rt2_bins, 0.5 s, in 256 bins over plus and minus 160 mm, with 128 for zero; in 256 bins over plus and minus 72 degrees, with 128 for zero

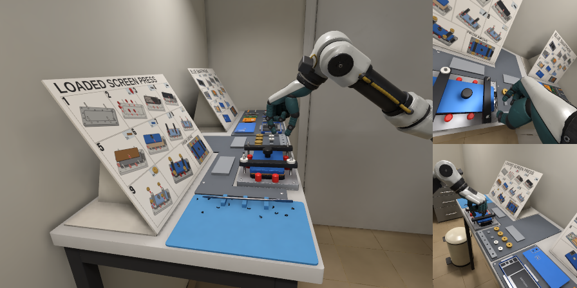R 575 -432 78, 2 -2 -100, 78 -63 2, 13, tips 15 27 124, 15 67 125, 7 43 74, -10 40 66, -21 39 60. Base. Camera 719 171 240, 5 -95 -31, -100 -4 -6

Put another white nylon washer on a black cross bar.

0 125 42 122 128 129 128 222 128 128 128 128 128 128 128 128 128 128 128 128 128 128 128 128 128 128
